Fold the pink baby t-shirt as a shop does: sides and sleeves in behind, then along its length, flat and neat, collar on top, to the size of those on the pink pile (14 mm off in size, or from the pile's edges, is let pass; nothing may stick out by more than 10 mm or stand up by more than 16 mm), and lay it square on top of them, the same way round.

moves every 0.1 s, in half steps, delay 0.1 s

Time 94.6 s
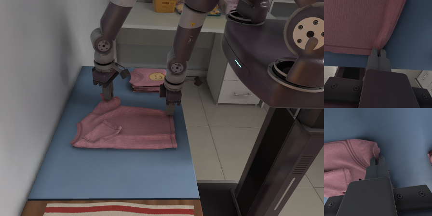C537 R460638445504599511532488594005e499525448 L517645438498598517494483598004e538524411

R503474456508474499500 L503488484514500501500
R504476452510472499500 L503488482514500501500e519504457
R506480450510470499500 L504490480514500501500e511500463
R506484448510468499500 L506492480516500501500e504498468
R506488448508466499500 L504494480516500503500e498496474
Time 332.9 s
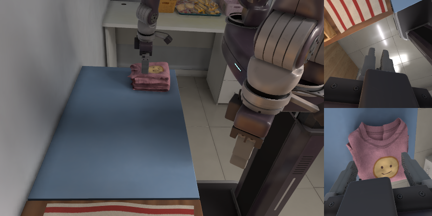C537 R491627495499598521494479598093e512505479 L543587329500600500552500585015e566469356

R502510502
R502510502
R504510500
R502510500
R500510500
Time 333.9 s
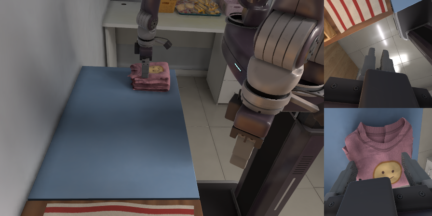C537 R492633496499598520494480598093e511511479 L543587329500600500552500585015e566469356

R502506500
hold
R500494500
R502490500
R502488500
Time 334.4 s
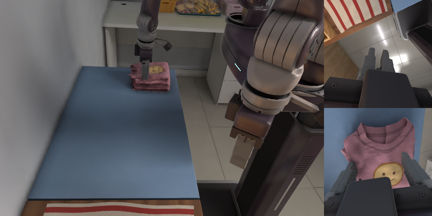C537 R491634495499598520494480598093e511511479 L543587329500600500552500585015e566469356

R502486500
R500486500
R502486500
R504488500
R502486502
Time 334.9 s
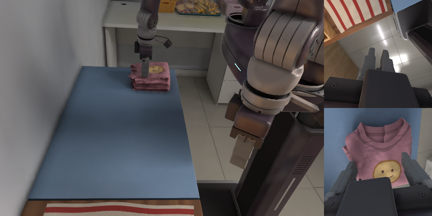C537 R492631495499598520494480598093e512508479 L543587329500600500552500585015e566469356

R500486502
R502486500
R504490500
R508494501
R514498499
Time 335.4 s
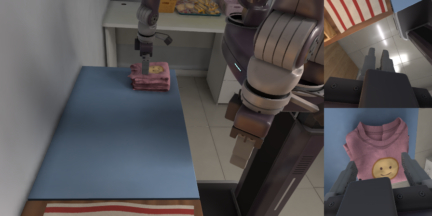C537 R492628496499598520494479598093e512505479 L543587329500600500552500585015e566469356

R516500499
R514498501
R514498501
R514498501
R514500501
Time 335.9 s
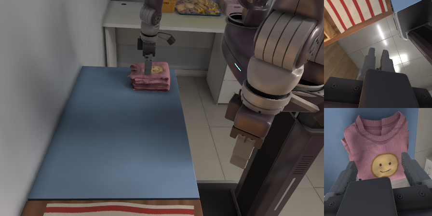C537 R495628496499598520494480598093e515505479 L543587329500600500552500585015e566469356

R514500501
R514498499
R514498499
R514498499
R514500501
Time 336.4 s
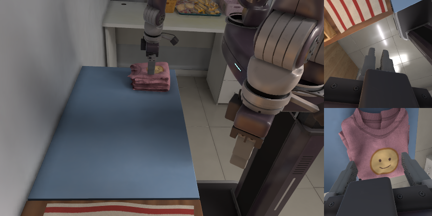C537 R498628496499598521494479598093e517505479 L543587329500600500552500585015e566469356

R514500501
R514498501
R514498499
R514498501
R512500501
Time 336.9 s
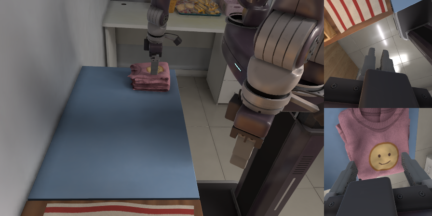C537 R501628496499598521494479598093e520505479 L543587329500600500552500585015e566469356

R510498501
R506502500
R504508500
R502510500
R502510500
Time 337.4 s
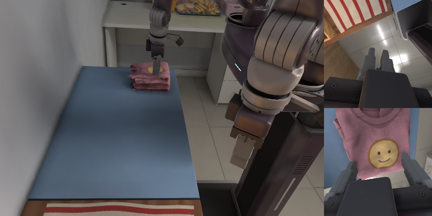C537 R503630496499598521494479598093e520506479 L543587329500600500552500585015e566469356

R502510500
R502510500
R500510500
R502510500
R502510500
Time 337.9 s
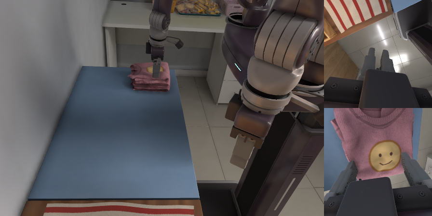C537 R503633496499598521494479598093e520509480 L543587329500600500552500585015e566469356

R500510500
R502510500
hold
R502498500
R500490500
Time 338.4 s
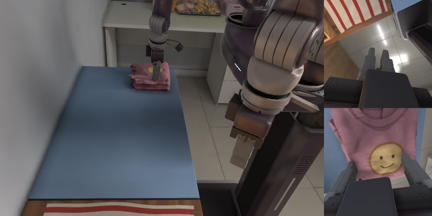C537 R503635496499598521494479598093e520511480 L543587329500600500552500585015e566469356

R500488500
R502488500
R502486500
R502486500
R500486500
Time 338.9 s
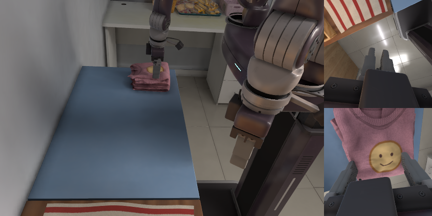C537 R503632496499598521494479598093e520508479 L543587329500600500552500585015e566469356

R502488500
R502488500
R502488500
R502488500
hold
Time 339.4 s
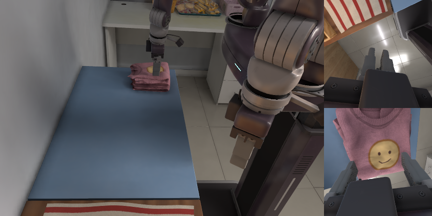C537 R503629496499598521494479598093e521505479 L543587329500600500552500585015e566469356

hold
hold
hold
R502498500500502500497
R504498500498502500500
R508498499496500498496
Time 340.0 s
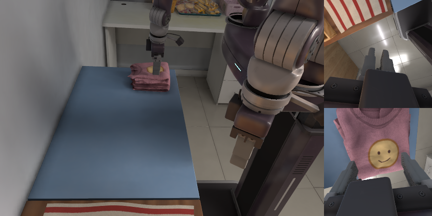C537 R503628496499598520495479598090e521505480 L543587329500600500552500585015e566469356

R510498497496500498500
R510500495496500500495
R512500495494500500500
R514500495494500498495
R514500495494500498500
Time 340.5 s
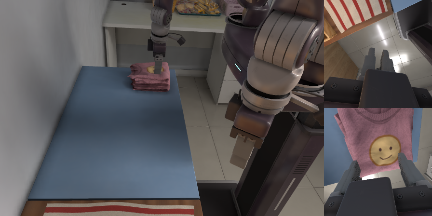C537 R505628495500599516494484599075e520504481 L543587329500600500552500585015e566469356

R514500495494500498494
R514500495492500497500
R514500495492500497494
R514500495492500497500
R512500495492500499494
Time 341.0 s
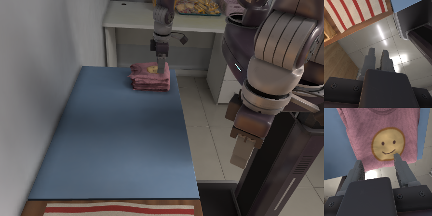C537 R509629493503599510494490599064e518503484 L543587329500600500552500585015e566469356

R512500495492500499500
R512502497492500497494
R512502497492500497500
R510502497492500497496
R510502497492500497500
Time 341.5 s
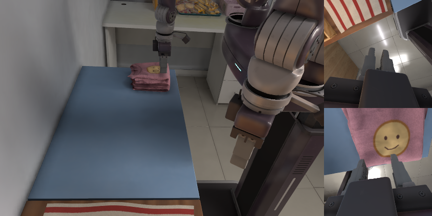C537 R511629492504600503494497600047e516503488 L543587329500600500552500585015e566469356

R508504499
R508508501
R506512498
R506516498
R506518500498500500497
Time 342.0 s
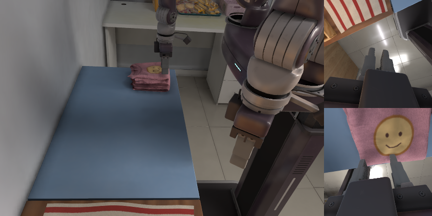C537 R513632492505600500494500600048e516506489 L543587329500600500552500585015e566469356

R504518500
R504518500500500500500
R502516500
R502512500
hold
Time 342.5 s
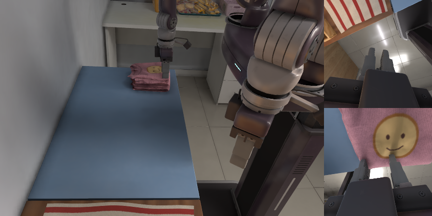C537 R514637492506600500494501600045e516510489 L543587329500600500552500585015e566469356

hold
R502492500
R502484500
R502478500
R500476500
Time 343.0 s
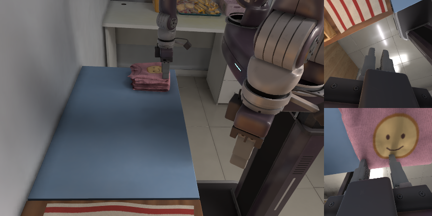C537 R514635492506600500494500600045e516508489 L543587329500600500552500585015e566469356

R502480500
R502486502
R502494506
R501498514
R502500524
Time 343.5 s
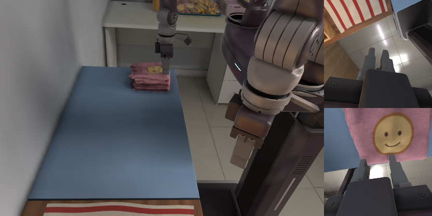C537 R514632493506600500494500600045e516505491 L543587329500600500552500585015e566469356

R501498534
R499498540
R501500542
R501500540
R499498536
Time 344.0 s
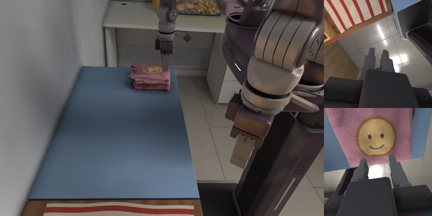C537 R514632502506600499494501600045e516505500 L543587329500600500552500585015e566469356

R500498530
R500498520
R501502510
R500508504
R500514502
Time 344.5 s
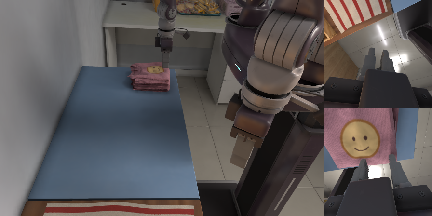C537 R514632507506600500494501600045e515506504 L543587329500600500552500585015e566469356

R502518500
R500518500
R502516498
R502508498
hold
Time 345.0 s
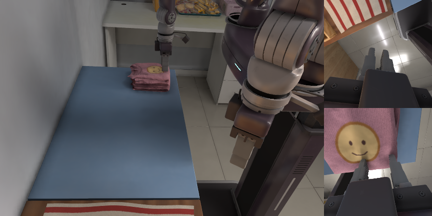C537 R514637507506600500494501600045e515510504 L543587329500600500552500585015e566469356

R500492500
R502486500
R502480500
R500478500
R502480498
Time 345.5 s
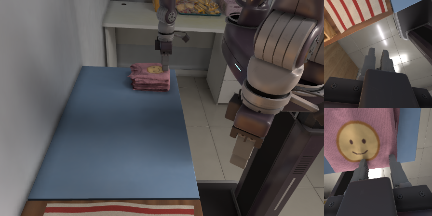C537 R514634508506600500494501600045e515507504 L543587329500600500552500585015e566469356

R500484500
R496490500
R488496499
R480500500
R476500502502500500500
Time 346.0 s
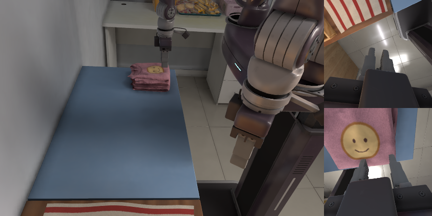C537 R512632508505600500494500600045e513505504 L543587329500600500552500585015e566469356

R474500504502500500497
R468498502e491506491 Le500500500
R466496501
R472494496
R480494498498500502500
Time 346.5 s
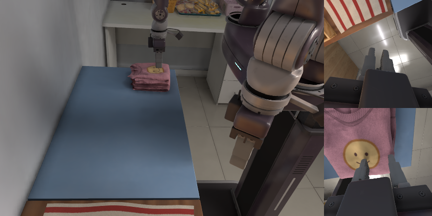C537 R504632508506600501494500600042e511506501 L543587329500600499552500585015e566469356

R496508500
R500512500
R502518500
R502520498
R502518498
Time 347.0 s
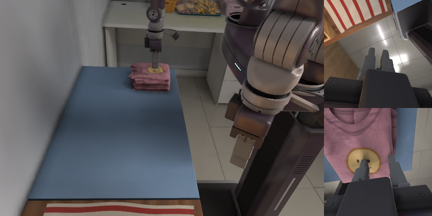C537 R503635508506600500494501600042e510509502 L543587329500600500552500585015e566469356

R502514498
R502506500
hold
hold
R502492500
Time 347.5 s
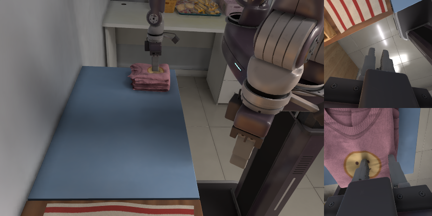C537 R503637508506600500494501600042e509511502 L543587329500600500552500585015e566469356

R502484500
R502480500
R502476500
R502474500
R502472500500500500507
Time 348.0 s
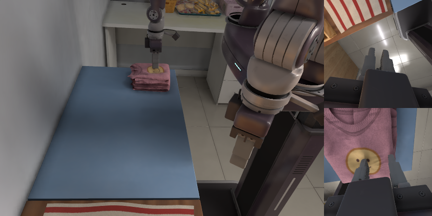C537 R503632508505600500494500600042e511507501 L543587329500600500552500585015e566469356

R502472498
R502470498500500502514
R502468496
R500468494500500502508
R503468490
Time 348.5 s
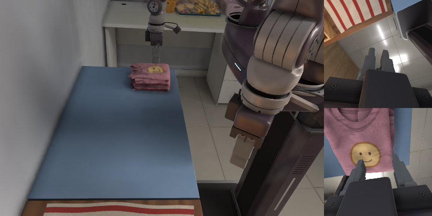C537 R503625507504600500494500600064e514499499 L543587329500600500552500585015e566469356

R503470490500500502508
R503470488
R501470486500500502507
R503472484500500502500
R503474484500500502507
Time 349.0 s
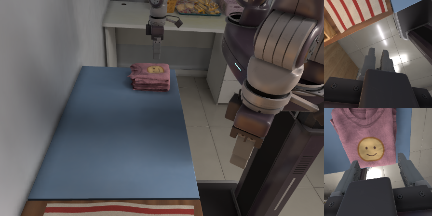C537 R503617504502600500494500600079e517492496 L543587329500600500552500585015e566469356

R503476482500500502500
R503476482500500502505
R503478482
R503482484500500502504
R501484486
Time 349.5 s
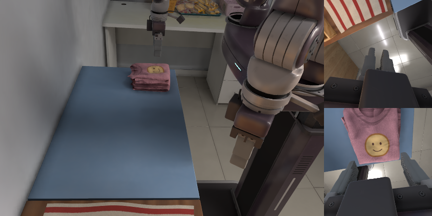C537 R503612499501600500494500600094e519487491 L543587329500600500552500585015e566469356

R503488488
hold
R502496498
hold
hold
R494504500
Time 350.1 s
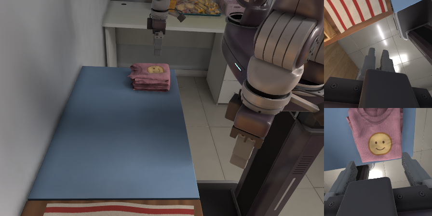C537 R503610498500600500494500600094e520486490 L543587329500600500552500585015e566469356

R488508499
R482510501
R482510501
R480514500
R478516500500500502497
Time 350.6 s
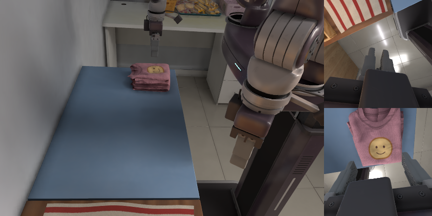C537 R499613498501600500494500600094e517489490 L543587329500600500552500585015e566469356

R476518500
R476518500
R478520500
R480522500
R482524501
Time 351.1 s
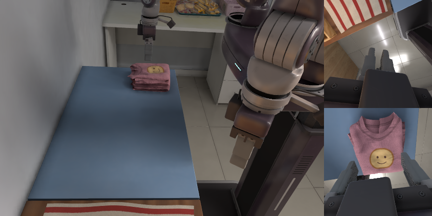C537 R493618498500600500494500600091e512495490 L543587329500600500552500585015e566469356

R482524501500500500496
R484526501
R486526501
R490526499
R494526500
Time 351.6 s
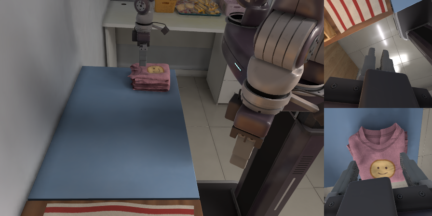C537 R488625498501600500494500600087e508503491 L543587329500600500552500585015e566469356

R496526500
R496526500
R498526500
R498524500
R500522500
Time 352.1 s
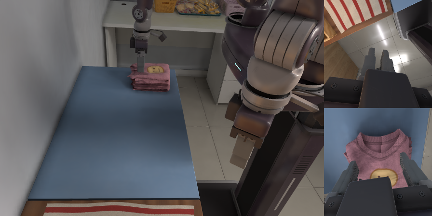C537 R487633498501600500494500600087e505509491 L543587329500600500552500585015e566469356

R500520500
R502518500
R502514498500500500497
R502508498500500500496
R502502500500500502506
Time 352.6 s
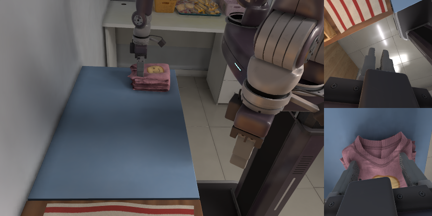C537 R486638498501600500494500600083e504513492 L543587329500600500552500585015e566469356

hold
R502498500500498500500
R504498500500496500500
R504498500500496500504
hold
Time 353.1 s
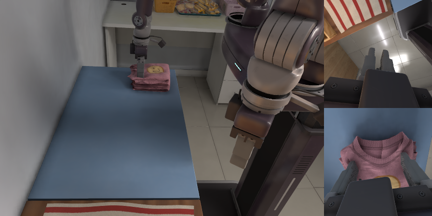C537 R487638498500600500493500600094e504513492 L543587329500600500552500585015e566469356

R504500500500498500500
R504500500500496500500
hold
R504498500500498500500
hold
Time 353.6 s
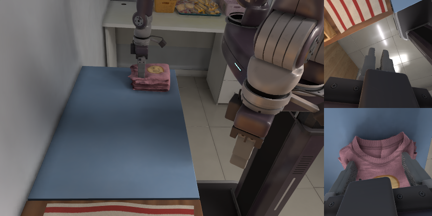C537 R487638498500600500490500600094e504513492 L543587329500600500552500585015e566469356

hold
hold
R502492500
R502486500
R502480500
R502476500
